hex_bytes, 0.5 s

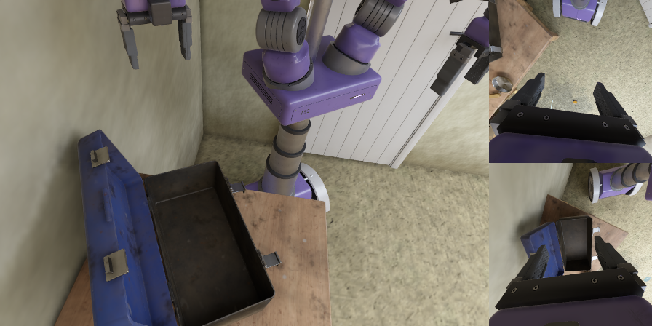R -131 328 520, -1 100 -1, 89 2 45, 88. L 453 330 510, 0 100 0, 89 0 45, 94. Camera 775, 7 77 63, 100 -8 0

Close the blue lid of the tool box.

3E349F9E19CB74D849290800800800800800800000
